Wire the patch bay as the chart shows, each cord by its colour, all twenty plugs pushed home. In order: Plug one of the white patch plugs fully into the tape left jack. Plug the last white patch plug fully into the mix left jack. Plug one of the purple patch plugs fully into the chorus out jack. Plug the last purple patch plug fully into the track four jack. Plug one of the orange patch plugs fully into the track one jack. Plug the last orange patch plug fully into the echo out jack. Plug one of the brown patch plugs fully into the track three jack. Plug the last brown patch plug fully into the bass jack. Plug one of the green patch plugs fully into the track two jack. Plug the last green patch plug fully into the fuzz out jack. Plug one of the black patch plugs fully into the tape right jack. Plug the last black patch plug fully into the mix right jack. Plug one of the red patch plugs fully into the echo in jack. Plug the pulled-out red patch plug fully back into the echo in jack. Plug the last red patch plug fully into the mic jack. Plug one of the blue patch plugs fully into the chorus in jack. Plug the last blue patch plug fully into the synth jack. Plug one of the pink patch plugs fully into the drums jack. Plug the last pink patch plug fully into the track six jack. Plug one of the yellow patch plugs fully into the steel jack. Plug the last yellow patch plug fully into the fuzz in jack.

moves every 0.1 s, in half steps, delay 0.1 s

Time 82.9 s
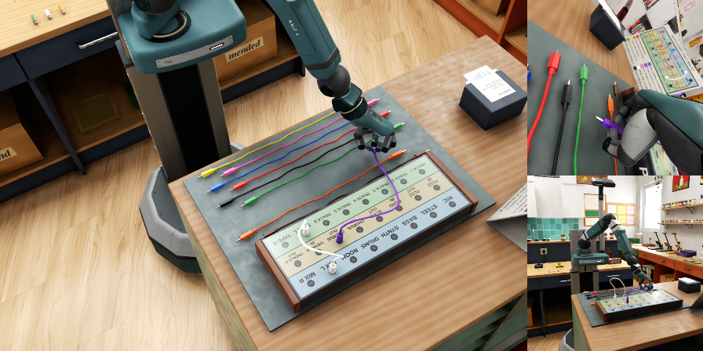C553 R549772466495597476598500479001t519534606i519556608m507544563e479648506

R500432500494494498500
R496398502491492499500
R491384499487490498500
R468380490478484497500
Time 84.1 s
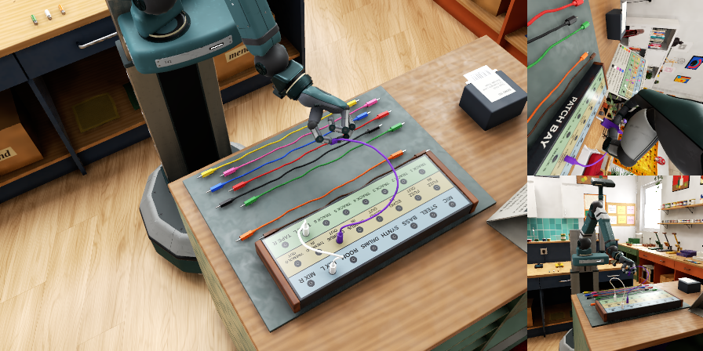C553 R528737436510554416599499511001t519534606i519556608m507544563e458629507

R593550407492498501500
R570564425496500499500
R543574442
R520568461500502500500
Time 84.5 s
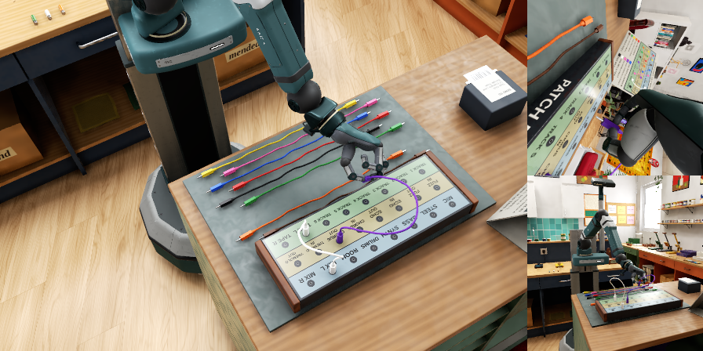C553 R540749422510552415599500511001t519534606i519556608m507544563e469646496

R507554476500502500500
R503530490
R503512500
hold
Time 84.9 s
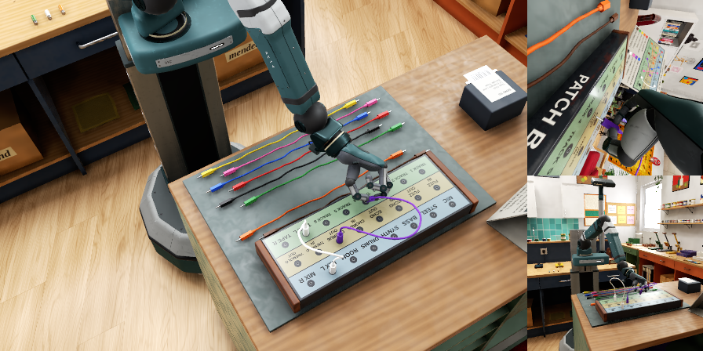C553 R541756419509552415599500510001t519534606i519556608m507544563e472652492

hold
hold
hold
R500506500
R500514500
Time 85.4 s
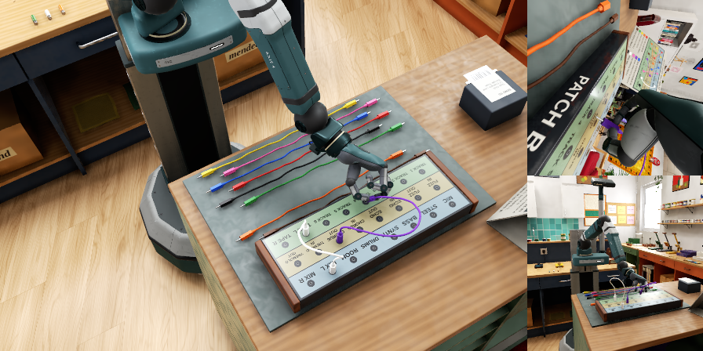C553 R541756419509552415599500510001t519534606i519556608m507544563e472652492

R499516502
R499512502
R499506502
R499504502
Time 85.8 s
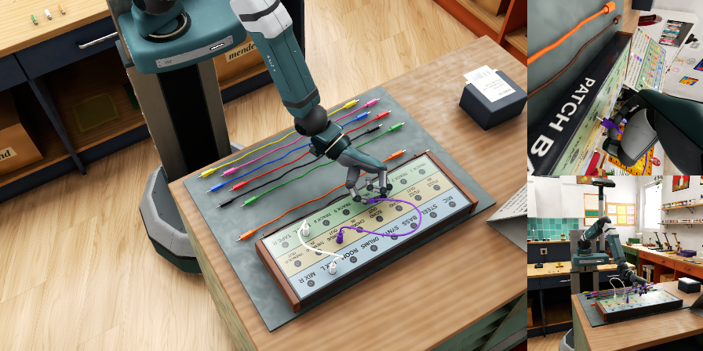C553 R541759419509552415599500510001t519534606i519556608m507544563e473654491

hold
R500502500
hold
hold
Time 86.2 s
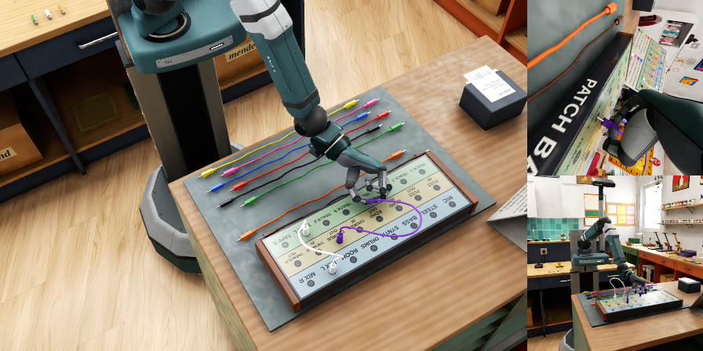C553 R541759420509552415599500510001t518534606i519557608m507544563e473654491

hold
R498500503504502501500
R497502505509504501500
R494500508512504501500
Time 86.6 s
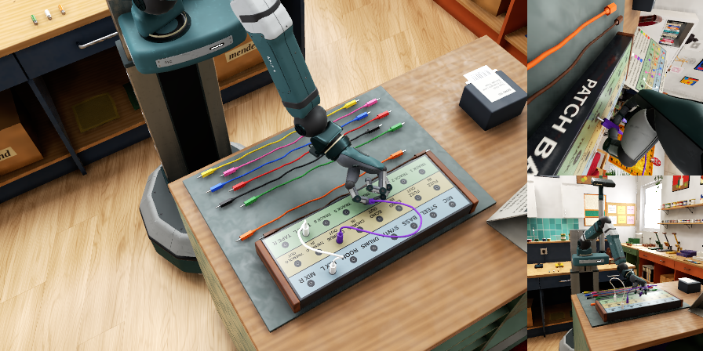C553 R540759420508554417600500509001t517534606i519557608m507544563e472653492

R493500510513504499500
R494502513514504500500
R494502513513504502500
R494506513513504502500
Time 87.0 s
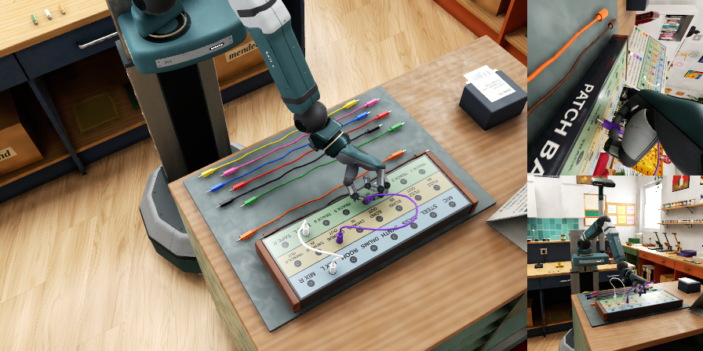C553 R539759422505562422600500506001t516535606i519557608m507544563e471651493

R494508513513504502500
R495510514510504500500
R497510508
R497510500
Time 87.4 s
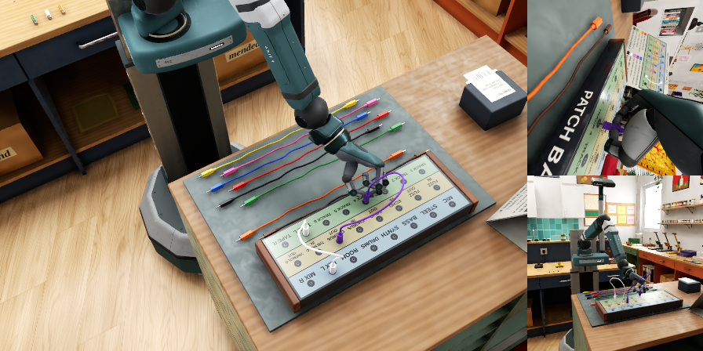C553 R539760425504567425600499504001t516535606i519558609m507544563e471650494

R497508493
R499506494
hold
hold
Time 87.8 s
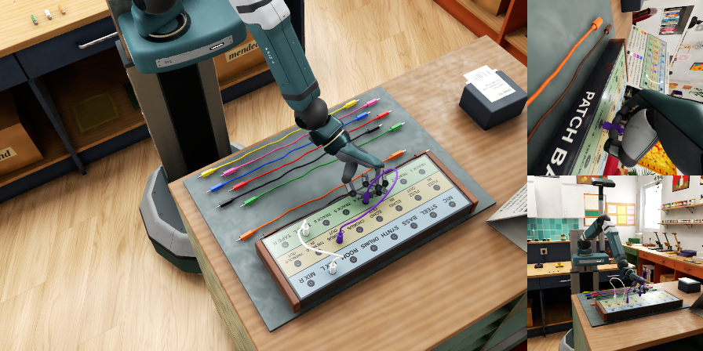C553 R539761424503567426600499504001t517534606i519558609m507544563e471650493

hold
hold
Rt502509496i502488493m500501500
R498504496t501504498i501494497
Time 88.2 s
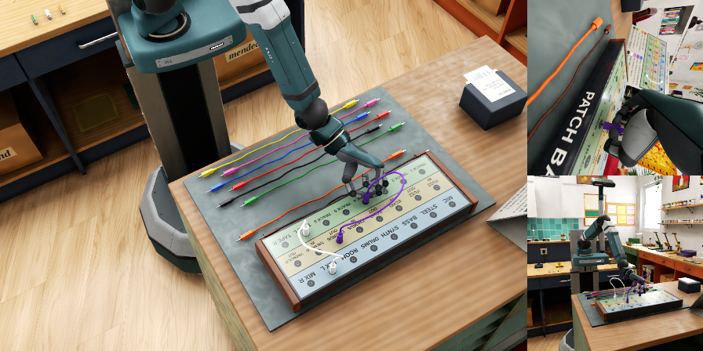C553 R539761424503567426600499504002t517534606i519558609m507544563e471650493

R497500498t499500500i499500500m500499500
R498498499t499498500i499502500m500499500
R501494498t500496500i500504500
R500486497t500496501i500504500
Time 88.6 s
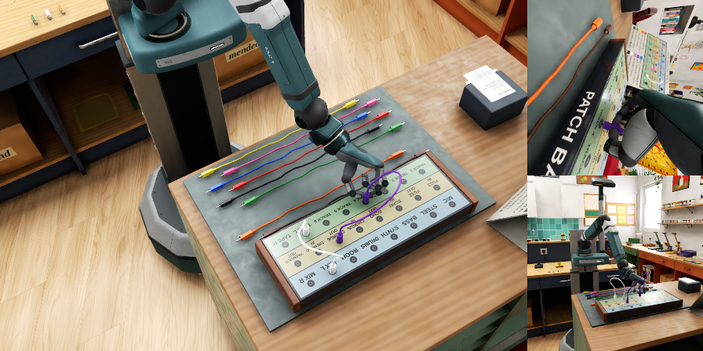C553 R538760424503567426600499504003t516533606i519559609m507544563e471650493

R500480497t500497500
R500478497t501500500i499503500m500500504
R501482498m500500506
R501488498i499501499m500501507
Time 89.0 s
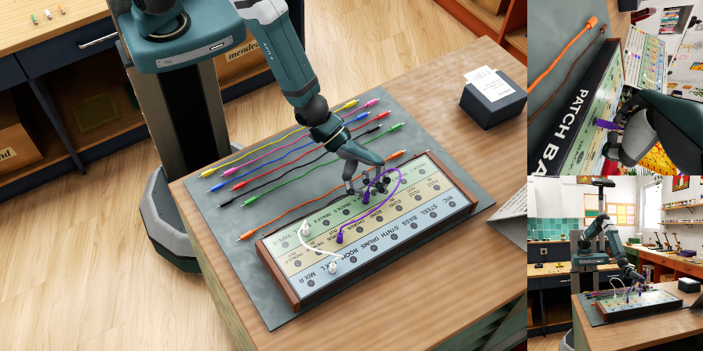C553 R539756424503567425600499504008t517530606i518563609m507544565e470647494

Rm500500506
Rm500500505
Rm500500502
Rm499500503
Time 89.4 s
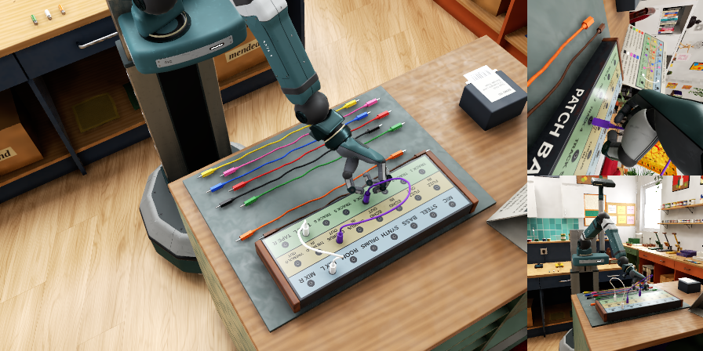C553 R539755424503567425600499504008t517531606i518564608m507544572e469647495

Ri500499500
Rm499500503
Rm500500502
hold
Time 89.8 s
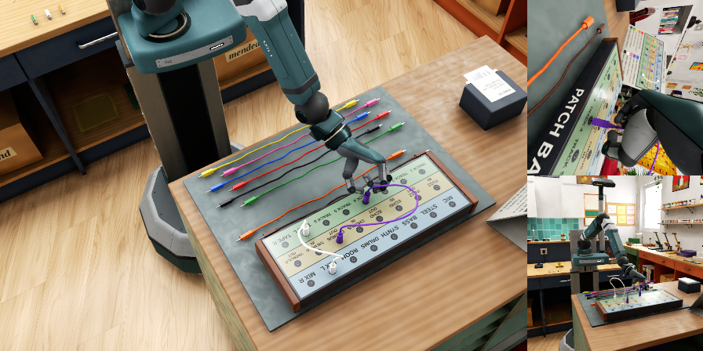C553 R539755424503567425600499504008t517531606i518563608m506543575e470647495

hold
hold
hold
Rm500501500
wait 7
Rt500502500i500497500
Rt500505500i500495500m500500499
R500502497i501495500
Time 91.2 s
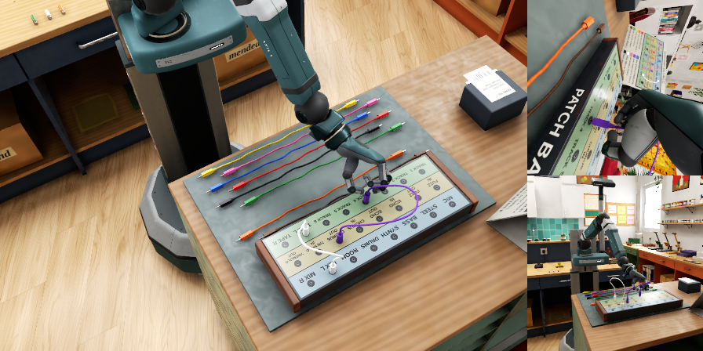C553 R539755424503567425600499504006t517532606i518562608m506544575e470647495

Ri501495500
Ri501495500m500500501
R500500500t500501500i500495500m500500501
Rt500497500i500495499
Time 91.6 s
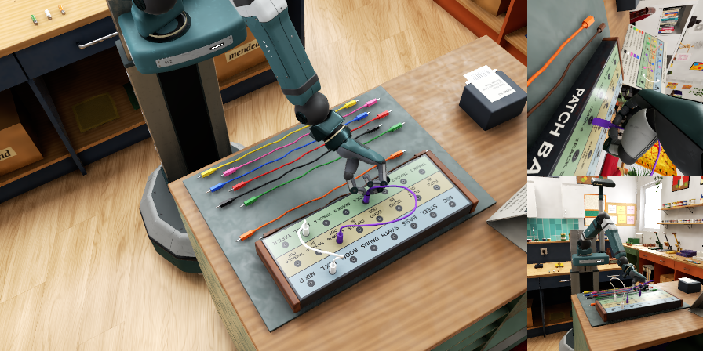C553 R539756423503567425600499504000t517536606i519556608m506544574e470647494

Rt501502498i501495497
Rt502512493i503488492m500500497
Rt503521487i504482486
Rt503522486i505480485m500500497
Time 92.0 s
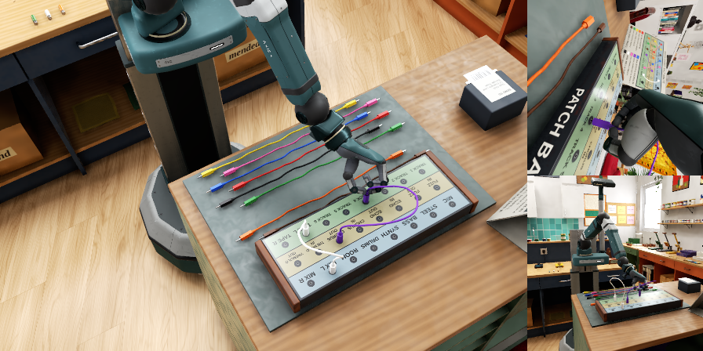C553 R539756423503567425600499504000t518537605i519553607m506544572e470647494

Rt502520488i504482486m500500497
Rt502516491i504484489m500500497
R500504500t501512494i503487492m500500497
R500506500t501510495i502489493m500500497
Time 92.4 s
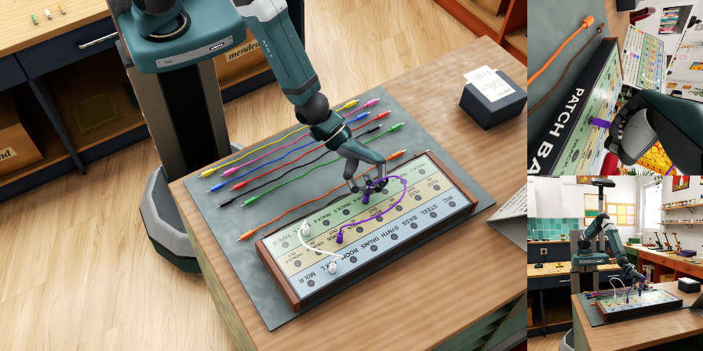C553 R539756423503567425600499504000t518537606i519553608m506544569e470647494

Rt501512494i503487492m500500497
R497508500t502515492i503485490m500500497
R497508500t502517490i503483488m500500497
Rt503519488i504481486m500501498
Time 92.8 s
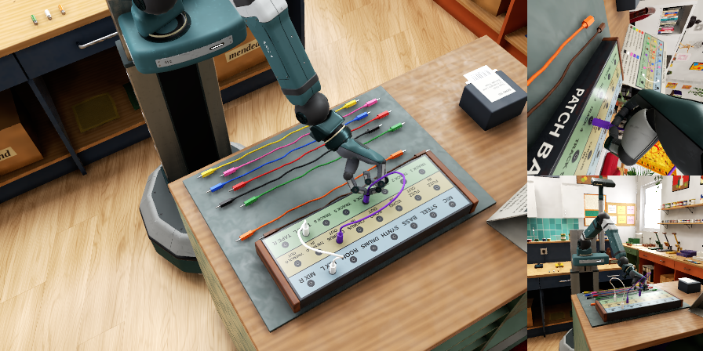C553 R539756423503566425600499504000t517537606i519553608m506544565e470647494

Rt503521486i505479484m500501498
Rt503522484i505478482
hold
hold
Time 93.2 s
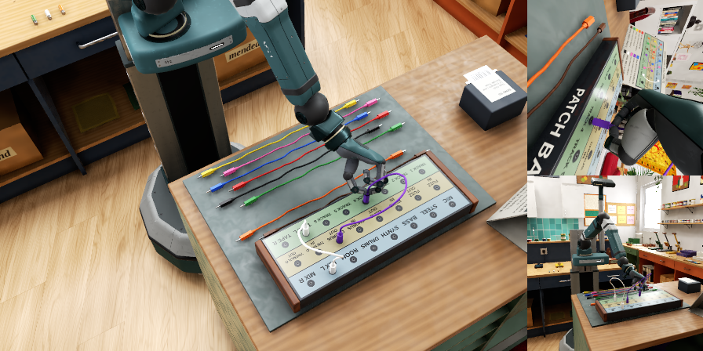C553 R539756423503566425600499504000t517538606i519553608m506545563e470647494

hold
R500510500
R499512502
R497516500
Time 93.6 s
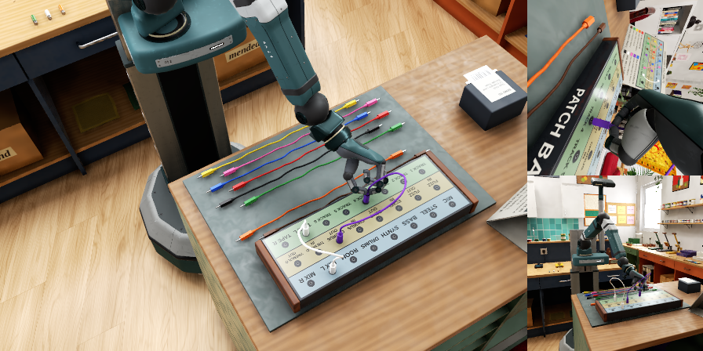C553 R539756424503566425600499504000t517538606i519553608m506545563e470648494

R496520499
R497522498
R498522499
R498520499
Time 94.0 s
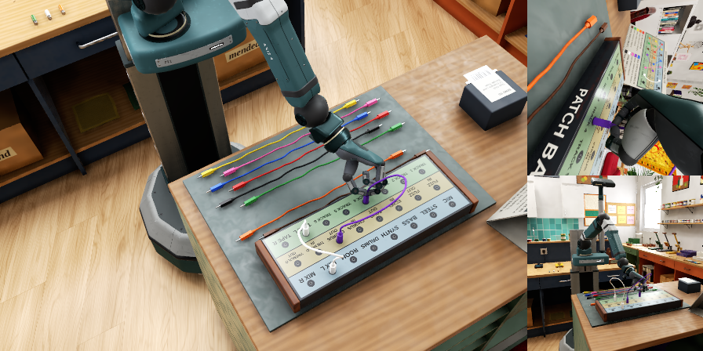C553 R539758423503566425600499503000t517539604i519553608m506545562e470649494

R496518502502500501500t504521487i505478484
hold
R497518500
R499508502
R498498503
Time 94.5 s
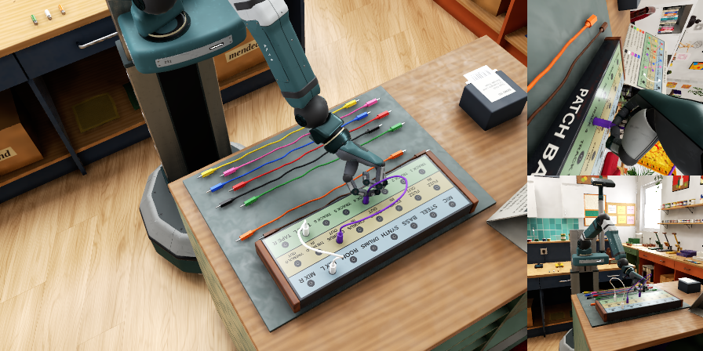C553 R539758423503567426600499503000t516539605i519553608m506545562e470649494

R499498502
R499498502
Rt504522485i505478482
hold
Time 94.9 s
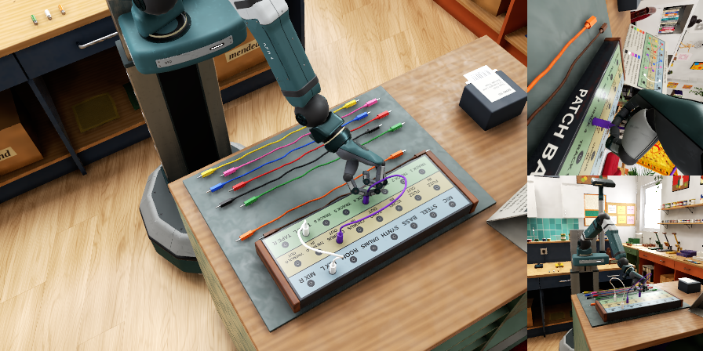C553 R539757424503567426600499503000t517539606i519552608m506545562e470648494

hold
Rt503515491i503486488m500500502
Rt502502498i501501496m500499506
Rt501491502i499512499m500501508
Rt501488502i498513499m500499509
R500498500t500487503i498512501m500500507
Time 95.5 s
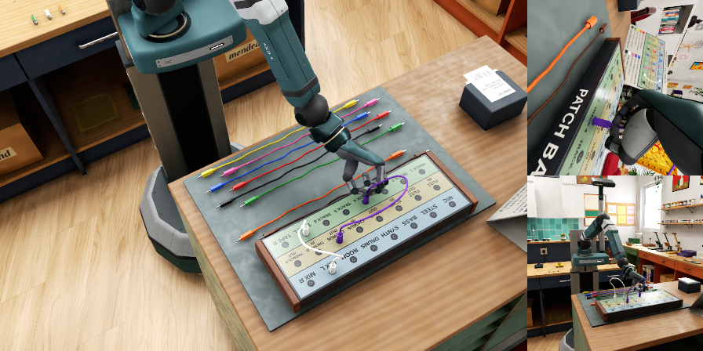C553 R538757424503567426600499503002t518535606i519559607m507544569e470648494

Rt500495500i499505501m500499506
Ri500501500m499500504
Ri500499500
Rt500501499
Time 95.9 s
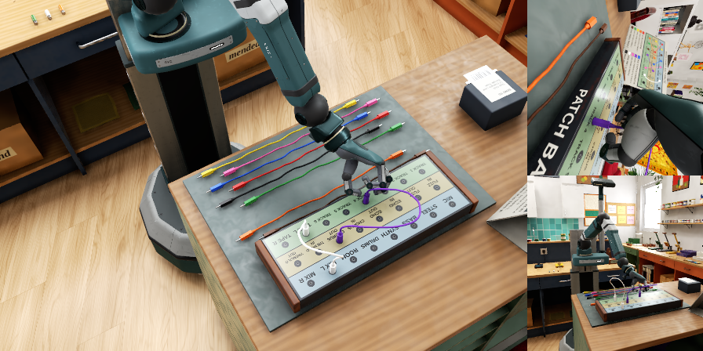C553 R538757424503567426600500503013t518527607i518567608m506543576e470648494

hold
R500498503
R501492506
R500482514500498500500m501501500
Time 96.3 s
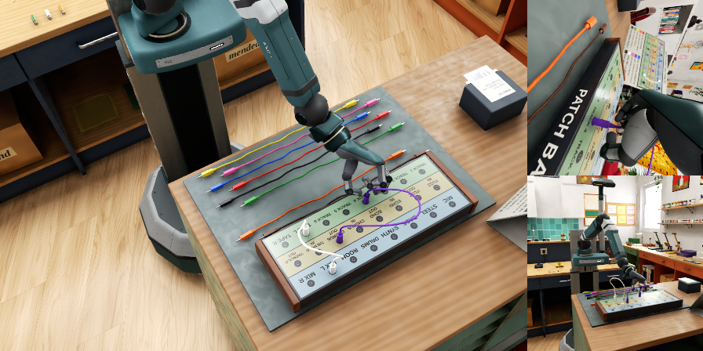C553 R539757424503567426600499504012t518528606i518567608m506543576e470647495

R498470520499496502500
R498450528m500500498
R494436533500496500500
R477444540501498498500
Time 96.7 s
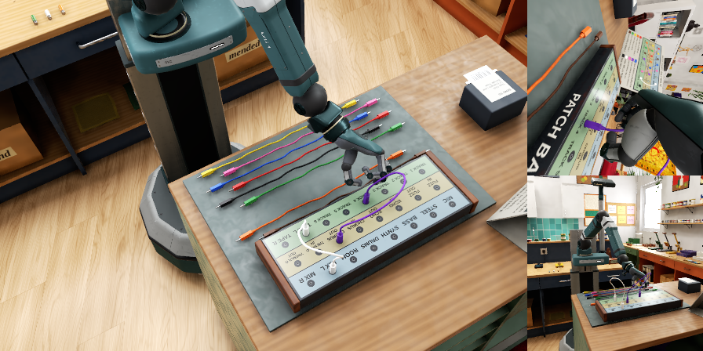C553 R538749429505567425600500506012t518528606i518566608m506544575e466639500

R455458546503500500500
R434464559503502500500
R417460569507504497500
R395462558515516493500
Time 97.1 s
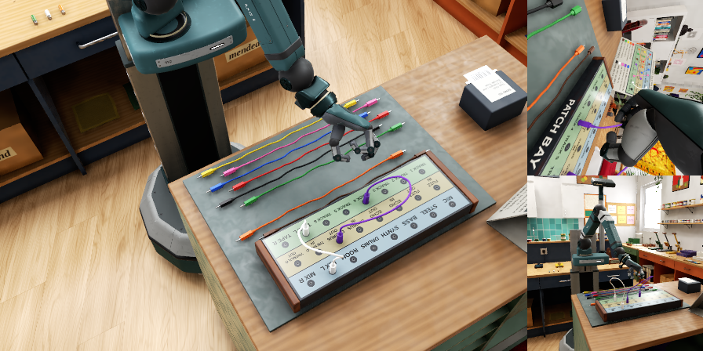C553 R528739440505568427600499506012t518528606i518566608m506543574e456627509

R378468534524530487500
R374482499533546481500
R377496469539556479500
R381504453541562477500
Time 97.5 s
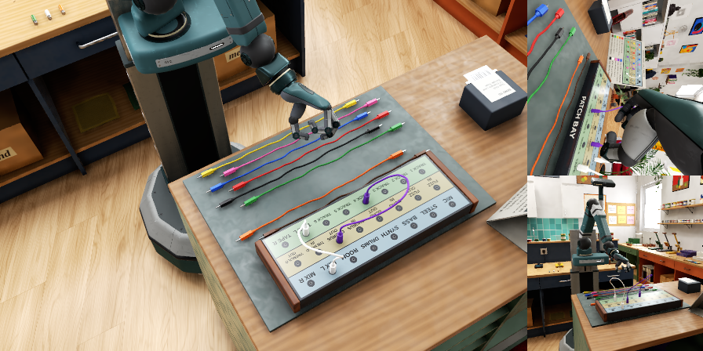C553 R501734445496582443596488475012t518528606i518566608m506543574e442619515

R384506445538566473500
R386510444535568471500
R384516445532568471500
R386524446530568472500
